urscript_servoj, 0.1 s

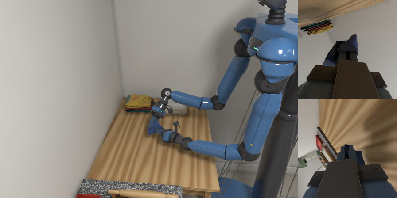R joints -3 13 95 35 -80 39, 596 -64 100, 39 59 -71, -39 -59 -70, 13. L joints -25 -2 84 143 -13 12, 567 -44 99, 84 -54 3, 48 77 42, 13. Torso joints 658. Base. Camera 422 1095 937, 13 -87 -48, -99 -13 -5
servoj([-0.0499, 0.2195, 1.6648, 0.6124, -1.3877, 0.6778]) # right
rq_move(220) # right
servoj([-0.4353, -0.0402, 1.4582, 2.4979, -0.2277, 0.2050]) # left
rq_move(220) # left
set_torso([0.658])
set_base([0.000, 0.000, 0.0000])

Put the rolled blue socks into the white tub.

servoj([-0.0507, 0.2194, 1.6660, 0.6141, -1.3892, 0.6804]) # right
rq_move(239) # right
servoj([-0.4370, -0.0443, 1.4633, 2.5123, -0.2213, 0.0578]) # left
rq_move(216) # left
set_base([0.000, 0.000, 0.0004])
